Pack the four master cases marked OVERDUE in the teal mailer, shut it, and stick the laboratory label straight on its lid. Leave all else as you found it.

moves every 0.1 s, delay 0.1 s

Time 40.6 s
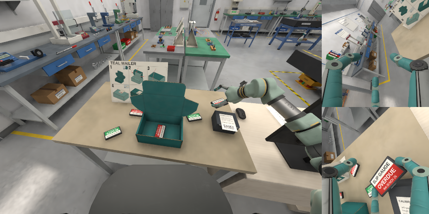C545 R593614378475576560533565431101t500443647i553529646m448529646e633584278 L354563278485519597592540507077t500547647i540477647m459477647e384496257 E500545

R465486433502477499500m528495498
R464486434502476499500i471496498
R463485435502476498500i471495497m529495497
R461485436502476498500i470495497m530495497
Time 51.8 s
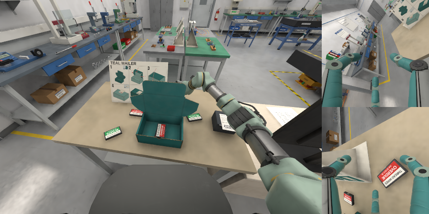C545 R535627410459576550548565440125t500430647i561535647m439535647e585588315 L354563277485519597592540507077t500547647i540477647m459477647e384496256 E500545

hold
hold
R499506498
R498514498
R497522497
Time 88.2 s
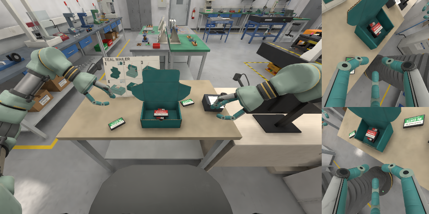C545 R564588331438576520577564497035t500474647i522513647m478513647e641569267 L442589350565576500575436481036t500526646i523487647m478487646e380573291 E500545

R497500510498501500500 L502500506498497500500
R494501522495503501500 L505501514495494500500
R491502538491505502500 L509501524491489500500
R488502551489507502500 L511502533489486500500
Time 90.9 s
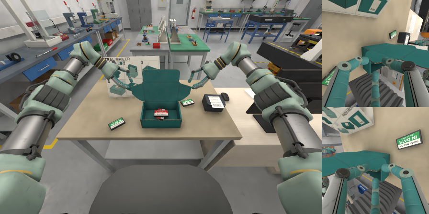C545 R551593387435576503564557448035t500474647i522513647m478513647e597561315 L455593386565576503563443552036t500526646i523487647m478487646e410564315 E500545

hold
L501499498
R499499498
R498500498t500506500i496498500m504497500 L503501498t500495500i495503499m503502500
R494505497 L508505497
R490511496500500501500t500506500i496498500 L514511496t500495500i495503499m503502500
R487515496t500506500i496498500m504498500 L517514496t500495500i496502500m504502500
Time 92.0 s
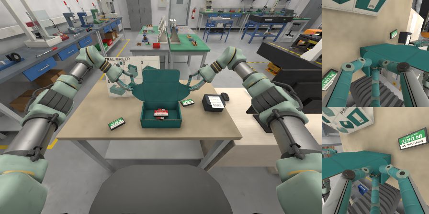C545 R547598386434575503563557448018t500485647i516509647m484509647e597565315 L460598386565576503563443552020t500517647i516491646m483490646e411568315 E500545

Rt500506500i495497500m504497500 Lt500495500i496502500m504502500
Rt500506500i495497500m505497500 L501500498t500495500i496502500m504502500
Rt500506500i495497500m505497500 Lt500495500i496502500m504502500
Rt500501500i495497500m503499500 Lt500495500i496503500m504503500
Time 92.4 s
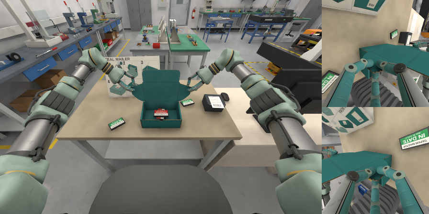C545 R545600386434575503563557448006t500492647i510506647m488506647e597567315 L462600386565576503563443552010t500511647i511493647m487492646e412569315 E500545

Rt500500499i495497499m500500499 Lt500495500i496503500m504503500
Rt500505497i496498497m505497497 Lt500499500i496503500m499500500
Rt500510496i492496495m509495495 Li495503500
R499499497499502500500t500511495i491495493m512493494 L501499496499498499500t500496497i496502497m505503497
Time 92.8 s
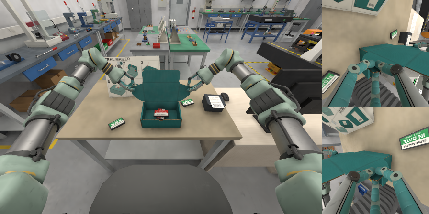C545 R545600386434575503563557448002t500493647i507504647m489506647e597567315 L462600386565576503563443552004t500507647i508496647m489493647e412569315 E500545

R500499492496508500500i491495494m511494494 L501499492497492499500t500492496i492504494m510506495e497514496
R500499487494515501500m510494495 L501499487494485499500e490522491
R499499483492520502500t500508496i492495495 L501498484492480498500t500494497i494503496m507504497e485526487
R498499482491523503500 L502498482491477497500
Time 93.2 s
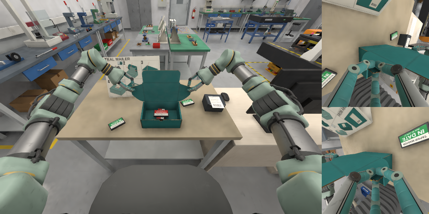C545 R545600384434575505558555440001t500495647i507504646m490506647e599568313 L462600384565575506558445560001t500506646i507496646m490494646e410573314 E500545

R496499482490523504500m509493495 L504498482491476496500m506505497
R494498482490524504500 L506498482491476495500
R493498483491523505500e512524485 L507498483491477494500i492504496m506507497
R491498483492523506500m507492495 L509498483491477494500t500494497i491504495m506508496
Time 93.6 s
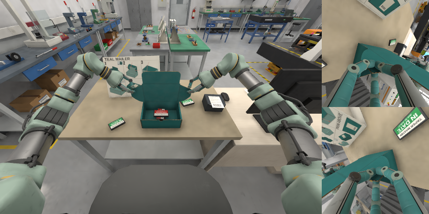C545 R545600380435574514540550423001t500495647i508504646m491507647e607574308 L462600380565574515539450577001t500506646i508496647m491492646e404581308 E500545

R489498483492523507500 L511498483492477493500i490504495
R487498484492523508500 L513498484492477492500
R487499485493524508500m507491495 L514498485493477491500
R486499486494523509500 L514499486494477491500m506508495
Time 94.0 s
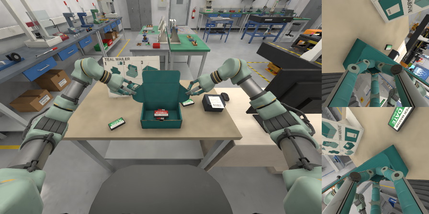C545 R542600376435572525516545412001t500495647i508504646m491507647e611582303 L465600376565572525516455588001t500506646i508496646m491493647e401589304 E500545

R486499487495523509500 L515499488495477491500t500493497
R485499488495523510500 L516499488495477490500
R484500489496523510500 L516499490496477490500i491504495e513530490
R483500490497523510500 L517500491497477489500m508509495e515530490
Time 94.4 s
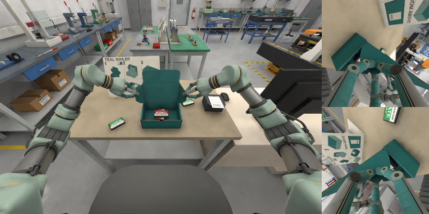C545 R538600373436568537490540409002t500495647i507504646m489507648e613588299 L468600373564568537490460591002t500506646i508497646m490493647e401596300 E500545

R483500491498523510500m511493494 L517500492498477489500e517530491
R483501491499522511500 L517501492500477489500i491503496e518530489
R484503489502520511500 L516503489503480490500
R485506485506515509500 L513506486506484491500i491504495m511507493
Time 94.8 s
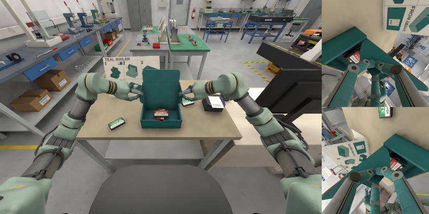C545 R534600371441562551464536414003t500495647i507504646m488508649e612595295 L473600371559562551464464586003t500506647i508497646m488492648e405605296 E500545

R489510482510509507500 L509510483510491493500
R493513479513503504500 L506513480513497495500
R496516478514498503500 L503516479514501497500m512508493
R497518478515496501500 L502518479515504498500
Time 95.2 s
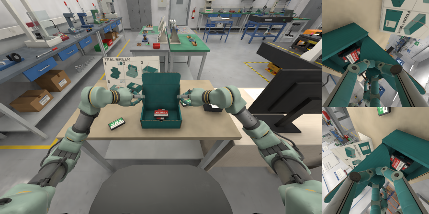C545 R532603367443552563452541423003t500495647i507504646m487509649e611604289 L475603367557552563452459577003t500506646i508497646m487491648e407616289 E500545

R498520479515494501500 L501520480515505499500
R498522480515493500500 L500521482515507500500
R499523482515492500500 L499523483515507500500
R500525484514492500500 L499524485515508501500
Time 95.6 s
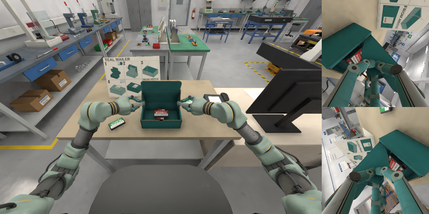C545 R532608361439541568455553428004t500494647i507504646m487509649e614613278 L474608361560541568455447572004t500506646i508497646m488490649e407625277 E500545

R500526486514491500500 L499525487515509500500
R500525488513492499500 L499524489513508501500
R499518492509493499500 L499518493509506500500
hold
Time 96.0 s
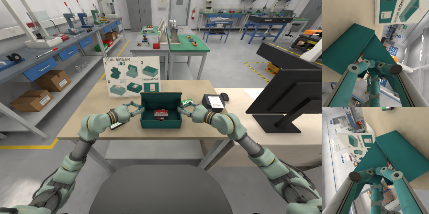C545 R533614358435531569460564434004t500494647i507503646m487510650e616618268 L474614358565531569460436566004t500506646i507497646m487490649e406631265 E500545

R498505498
R497503499500498500500
hold
R497502499
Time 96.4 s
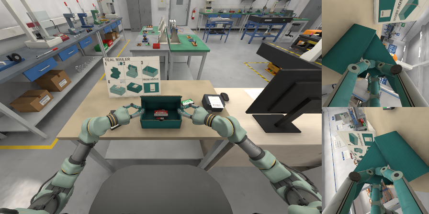C545 R533616357433528569461566435004t500494647i507503646m486510650e616618265 L474616357566529569461435565004t500506646i507497646m487490649e406632262 E500545

hold
Lt500494497i492503496m512510493
Lt500500498i497500498m507507495
Lt500508500i505496500m501503497
Lt500513500i509493501m497501498
Li509492502m497500498
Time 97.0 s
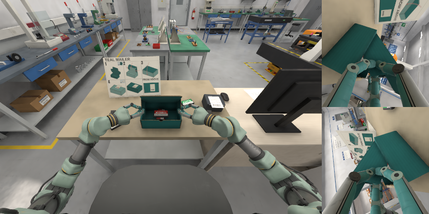C545 R533616357433528569461566436004t500494647i507503646m486510650e616619265 L474616357567529569461435565008t500510646i509497645m486491648e406632262 E500545

Li509492502
Lm498499499
hold
Li499501500m500499500
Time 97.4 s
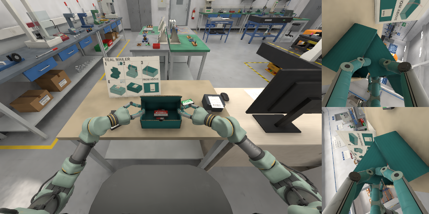C545 R533616357433528569461566435004t500494647i507503646m486509650e616619265 L474617357567529568462435566024t500519646i518489647m483490646e406632262 E500545

Lm501500500
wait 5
L499499500
hold
hold
hold
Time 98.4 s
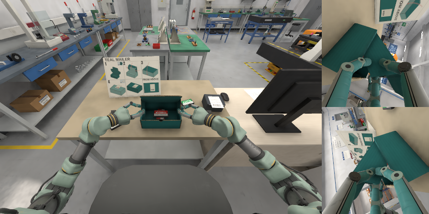C545 R533616357433528569461566435004t500494647i507503646m486509650e616619265 L474617357567529568462435566022t500519646i517490647m484490646e406632262 E500545

L497500488501503500500t500502500i501499500m498499500
L494500476501506501500t500511500i509495500m491495500
L488492463500509503500t500516500i513492500m486492500
L486480456499511507500t500513500
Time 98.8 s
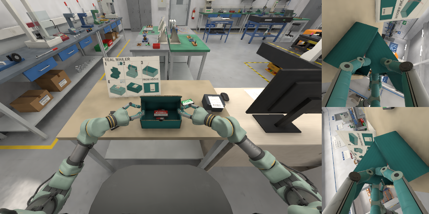C545 R533616357433528569461566435004t500494647i507503646m486509650e616619265 L473617354569529566464434566032t500525646i521488647m480488646e404632260 E500545

L494464456499513511500i507496500
L508452459499514516500
L523445466499515518500m499500500
L532442473499515520500
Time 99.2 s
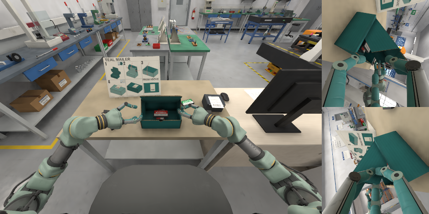C545 R533616357433528569461566435004t500494647i507503646m486509650e617619265 L473607341573538557481432571054t500535646i530483647m470482646e393623260 E500545

L540444481499515520500
L546446489499515520500
L552451498499514518500
L555457507499512515500
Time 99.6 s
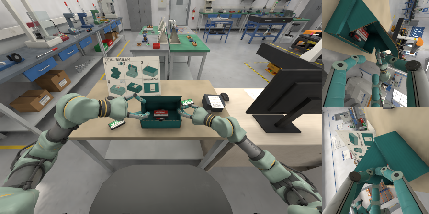C545 R533616357433528569461566435004t500494647i507503646m486509650e616619265 L485591335572553545506431572054t500535646i530482647m470483646e392607284 E500545

L551465511500508510500
L543473511
L528482507
L515490503
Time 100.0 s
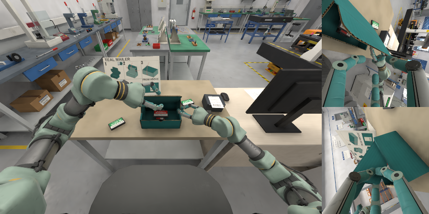C545 R533616357433528569461566435004t500494647i507503646m486509650e616619265 L499581338569561538520433572054t500535646i530482647m470483646e405591306 E500545

L505495501500500500500
L501498500
hold
hold
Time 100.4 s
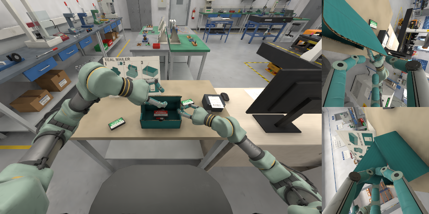C545 R533616357433528569461566435004t500494647i507503646m486509650e616619265 L502580339569562538520433572054t500535646i530482647m470483646e409588309 E500545

L499506505
L499513510
L499519515
L499521515
L499520509
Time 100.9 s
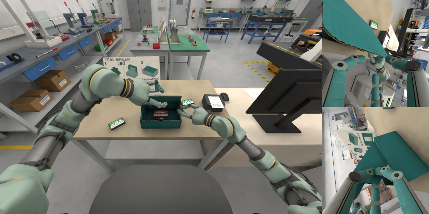C545 R533616357433528569461566435004t500494647i507503646m486509650e616619265 L502583341569562538520433572054t500535646i530482647m470483646e409591308 E500545

L499519502
L499518493
L500518486e499518489
L500519483
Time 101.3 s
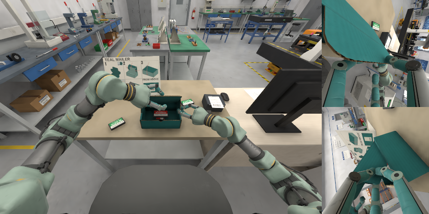C545 R533616357433528569461566435004t500494647i507503646m486509650e616619265 L502589343569561538520433571054t500535646i530482647m470483646e408595306 E500545

L500520482
L499522484t500498500
L499524486t500497500
L500526489t500496500
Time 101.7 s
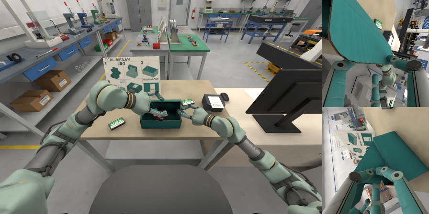C545 R533617357433529568462566435004t500495647i507504646m487510650e616619265 L502595339569561539520432571056t500538647i530482647m470483646e407601302 E500545

L500527492t500495500
L500528496
L500527500499499500500t500495499
L500527503497498499500
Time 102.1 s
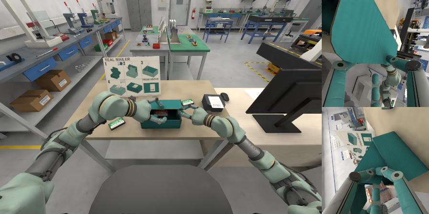C545 R533617357433529568462566435004t500495647i507504646m487511650e616619265 L502602336569561539520432571055t500536647i530482647m470483646e406606297 E500545

L500526505496497499500
L500519505t500496499
hold
hold
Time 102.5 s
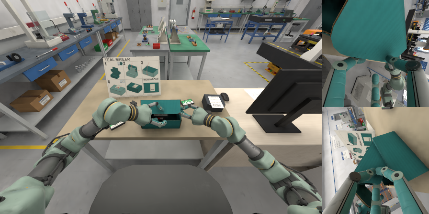C545 R533617357433529568462566435004t500495647i507504646m487511650e616619265 L502610338569561539518434573054t500536647i530482647m470483646e406611293 E500545

Lt500496499
L500501499499500500500
hold
Ri492496496
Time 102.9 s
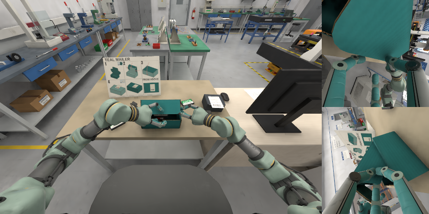C545 R533617357433529568462566435004t500495647i507504646m487511650e616619265 L502611338569561539517434573053t500534646i530482647m470483646e407611293 E500545

Rt500502497i496498497m509492493
Rt500493500i504502500m502496496
Rt500487500i509505501m498499497 Lt500498500
R500498498t500487501i509506501m497499498
Ri509507501m497499498
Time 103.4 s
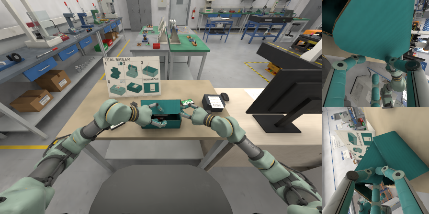C545 R532617357433529568462566435010t500489646i510504645m486510648e616619265 L503611338569561538517434574053t500534646i530482647m470483646e407611293 E500545

Rt500497500i504503500 Lt500499500
Ri501501501m499499499
Ri499499500
Lt500500501
Rm501499499 Lt500501500
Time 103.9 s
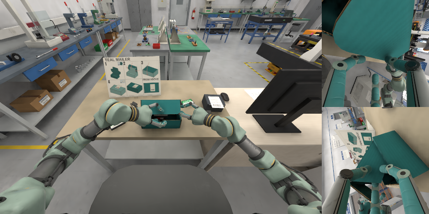C545 R533617357432529568462566435023t500481647i517510647m482510647e617618265 L503611338569561538517435574053t500534647i530482647m470483646e407612293 E500545

hold
L500500500
Rm502499499
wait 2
Rm503498500
Lt500501501
R500499500
Rm503499499
hold
Lt500501500
Rm503499499
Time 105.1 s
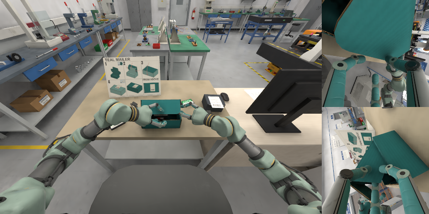C545 R533617357432529568462565435022t500481647i517509646m483509647e616618266 L503611338569561538517435574053t500535647i530482647m470483646e407612293 E500545

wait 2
R503500487500497500500
R507499478499494499500
R519491479497491497500 Lt500502500
R528479490494489494500m504499498
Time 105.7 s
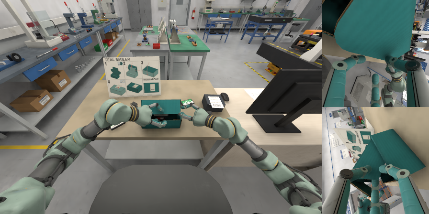C545 R534617354430529566465565433023t500481647i517509646m482510648e618617264 L503611338569561538517435574054t500535647i530482647m470483646e407612293 E500545

R530466507490488490500
R523457521487486487500m500500499
R509455531485486485500m498501501
R496456537485485484500
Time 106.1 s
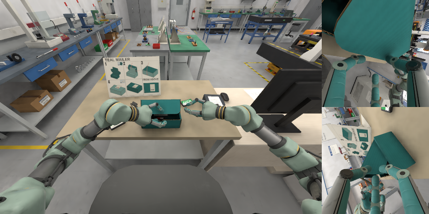C545 R541609356427542553480561423020t500481647i517509646m486509645e628602270 L502611338569562538517435574054t500535646i530482647m470483646e406612293 E500545

R480465539485485484500 Lt500501501
R469476540485485484500
R460489537485485484500
R454500534485486484500
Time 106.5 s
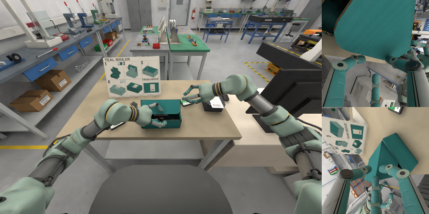C545 R536600367428561533502549413021t500481647i517509646m484510647e621587291 L502611338569562538517435574054t500535647i530482647m470483646e407611293 E500545

R451510528485486483500 Lt500501500
R450517521485486483500
R455518512487488485500
R463516504490490488500
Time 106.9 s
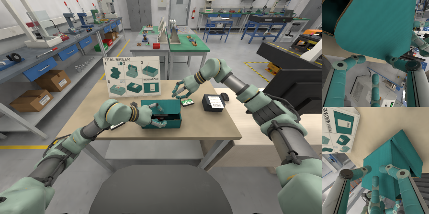C545 R522604375436576511523532408021t500481647i517509646m484510647e602576310 L503611338569562538517435574054t500535647i530482647m470483646e407611293 E500545

R476510500494494492500
R488505498
hold
Lt500499500
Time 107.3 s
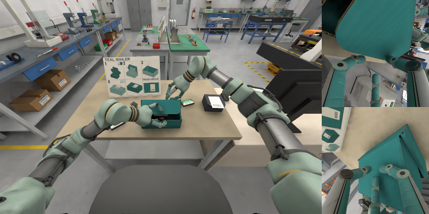C545 R515607376443582501532523408021t500481647i517509646m484510647e590571318 L503611338569561538517435574054t500536647i530482647m470483646e407611293 E500545

hold
hold
R500502496 L500499499500499500500
R500504494 L501500499
R501505493 L501504500499498500500
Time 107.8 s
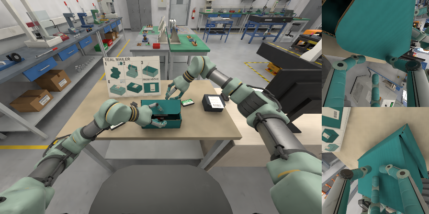C545 R515608375443582501532523408021t500481647i517509646m484510647e589571318 L503611338569561539517435574054t500535647i530482647m470483646e407611293 E500545

R501503494 L501509501498497499500
R500503495i500502501 L501512503497497498500
R500502496501500500500i501503501 L501513505496496498500
R500502496i501504501 L501513506496496498500
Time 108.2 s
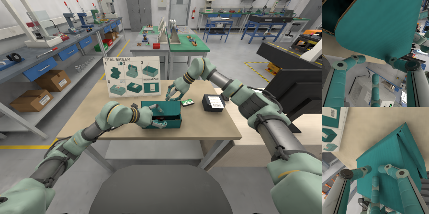C545 R515609374443582501532523408020t500481647i516507646m484510647e590573317 L503614338569561539515436575053t500534646i530482647m470483646e407613292 E500545

R500502496 L501512506496496498500t500502501
R500502496501500500500i501505501 L501511507497497498500t500503501
R500502496 L500510507497497498500
R500501496501500500500 L500507506
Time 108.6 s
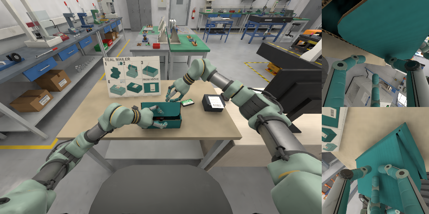C545 R515610373443582502532524408020t500481647i516507646m484510647e591573317 L503618340569561539511438578053t500533646i530482647m470483646e408616290 E500545

Ri502506501 Lt500504501
hold
Ri502507502 Lt500504501
L500499500
